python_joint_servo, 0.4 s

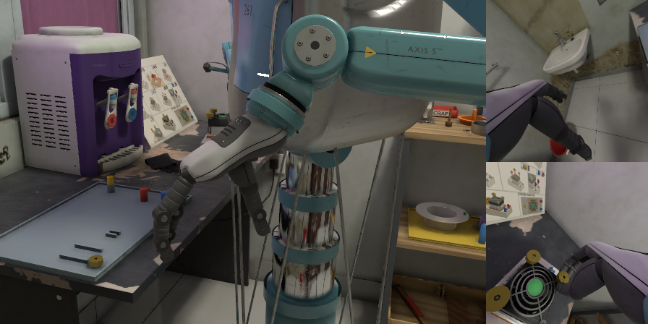R joints -2 2 108 103 -6 -73 20, -120 -635 842, 1 0 -100, -58 -81 -1, 17, tips 13 31 124, 24 64 125, 7 63 124. L joints -21 56 3 134 29 -64 38, 350 340 921, 0 0 -100, -100 0 0, 96, tips 15 12 123, 21 -106 124, 4 -106 125. Torso joints 379. Base. Camera 533 787 1163, -41 -86 -31, -90 43 2
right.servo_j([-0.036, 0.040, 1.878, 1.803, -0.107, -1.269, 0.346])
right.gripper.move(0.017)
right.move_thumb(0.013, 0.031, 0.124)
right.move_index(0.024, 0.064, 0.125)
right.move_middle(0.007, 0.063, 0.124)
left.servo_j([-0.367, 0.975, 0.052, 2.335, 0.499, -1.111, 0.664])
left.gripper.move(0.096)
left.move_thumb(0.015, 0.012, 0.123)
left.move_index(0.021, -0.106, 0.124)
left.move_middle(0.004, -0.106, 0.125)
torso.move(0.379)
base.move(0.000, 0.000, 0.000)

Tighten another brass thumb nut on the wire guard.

right.servo_j([0.256, 0.317, 1.920, 1.562, -0.857, -1.496, 1.077])
right.gripper.move(0.002)
right.move_thumb(0.018, 0.044, 0.120)
right.move_index(0.023, 0.059, 0.124)
right.move_middle(0.007, 0.060, 0.123)
left.servo_j([-0.367, 0.975, 0.051, 2.336, 0.498, -1.112, 0.664])
